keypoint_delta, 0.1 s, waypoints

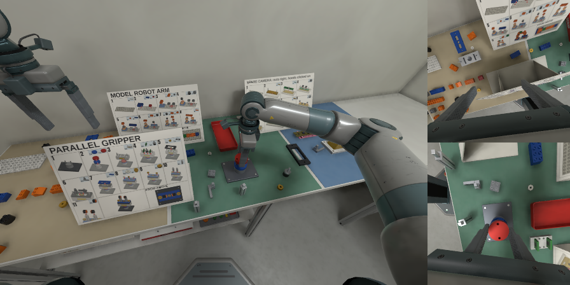R 119 516 402, 0 100 0, 4 0 100, 55. L -439 298 363, 0 100 0, 100 0 6, 128. Base. Head 0 46. Camera 608, 0 72 69, 100 0 0

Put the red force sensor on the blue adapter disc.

R501501501501501509500501489 L500500500500501499500500501 B500500500 E497501
